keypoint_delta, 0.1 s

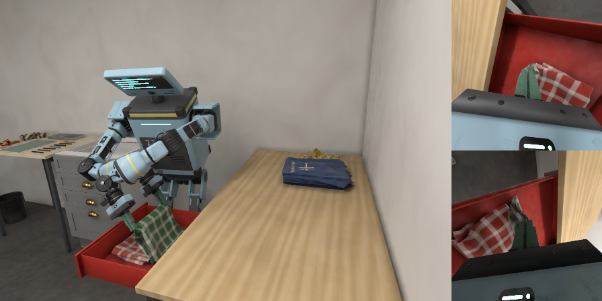R -320 599 1194, 56 78 -27, 74 -62 -25, 3. L -399 595 981, 52 76 -38, -78 61 16, 2. Base. Camera 1448, -1 29 96, 100 5 0

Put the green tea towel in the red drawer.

R488506504501498500495503502 L488505505501499499494505500 B500500500
